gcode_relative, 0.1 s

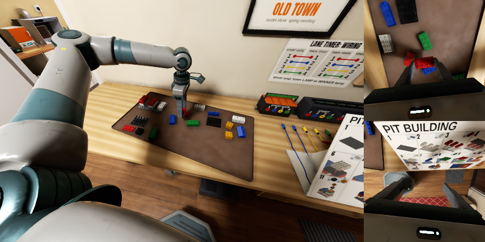R 415 -437 253, 0 0 -100, 0 -100 0, 128. L 577 221 76, 0 -1 -100, -99 -14 0, 62. Base. Head 23 46. Camera 129 31 499, 64 27 -72, 39 -92 0

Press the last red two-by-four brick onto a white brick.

T2 G91 G1 X8.2 Y23.8 Z-0.5 A-0.1 B-0.1 C-0.7 S52.4
